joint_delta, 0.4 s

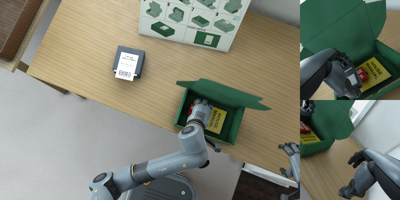R joints -22 61 -4 129 38 -44 21, 471 -332 897, 14 3 -99, 96 25 14, 70, tips 17 4 123, 28 90 124, 6 90 125, -16 90 121. L joints 17 13 -43 108 -1 -81 51, 528 0 885, -1 -12 -99, -100 5 1, 73, tips 16 -3 124, 28 -92 125, 6 -93 125, -17 -91 121. Torso joints 685. Base. Camera 381 167 1888, 15 5 -99, 30 -95 0

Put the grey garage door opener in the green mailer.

R498500501501500501500501t500500500i500500500m500500500r500500500 L652477390369545514646485t501480500i499512500m500506500r500502500 B500500500
